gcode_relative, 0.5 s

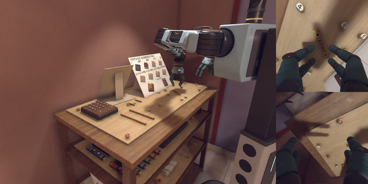R 487 -229 134, 15 0 -99, 0 100 0, 112, tips 19 -66 131, 19 66 131, -19 66 131, -19 -66 131. L 503 29 78, 0 0 -100, 55 84 0, 31, tips 18 24 131, 19 -24 131, -19 -24 131, -19 23 131. Base. Camera -429 790 418, 86 -40 -33, -43 -90 0

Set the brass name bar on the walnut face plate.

T2 G91 G1 X0.8 Y0.2 Z-17.5 A0.2 B0.1 C11.4 S31.4
